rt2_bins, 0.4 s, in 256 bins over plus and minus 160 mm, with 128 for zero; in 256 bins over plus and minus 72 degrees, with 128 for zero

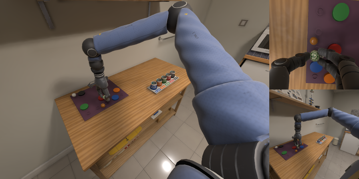R 725 -63 99, 2 0 -100, 95 30 2, 18, tips 0 -21 176, 15 19 177, -15 20 178. Base. Head -24 40. Camera 135 -39 627, 70 -31 -64, -41 -91 0

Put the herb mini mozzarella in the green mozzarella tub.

0 136 54 134 128 128 128 250 128 128 128 128 128 128 128 128 128 128 128 128 128 128
